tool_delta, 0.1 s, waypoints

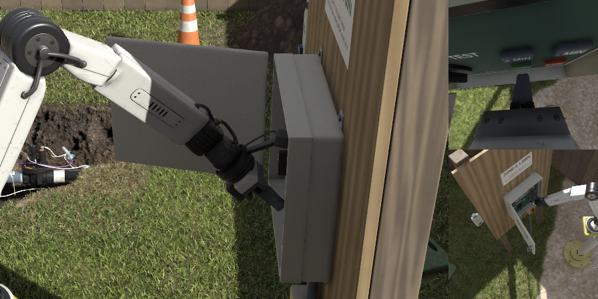R 100 737 1082, 70 72 0, 1 0 -100, 0. Camera 1822, 0 50 86, 100 -1 0

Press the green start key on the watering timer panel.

R507500511500500500500
